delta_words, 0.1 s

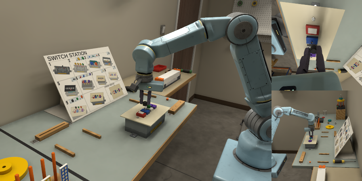R 46 322 758, 1 100 0, -97 1 22, 18. Camera 437, 2 34 94, 100 -5 0

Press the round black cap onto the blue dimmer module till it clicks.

R right 4 down 1 near 9 cw 4 close 18
